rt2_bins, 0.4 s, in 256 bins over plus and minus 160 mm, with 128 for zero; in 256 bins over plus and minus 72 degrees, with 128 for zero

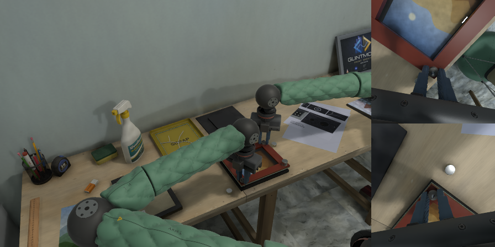R 685 -43 49, 0 1 -100, -66 -76 0, 17. L 558 139 49, 0 0 -100, -92 -39 0, 18. Camera -35 563 844, 75 -29 -60, -42 -90 -9

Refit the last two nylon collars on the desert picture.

0 128 128 128 128 128 128 179 128 128 128 128 128 128 179
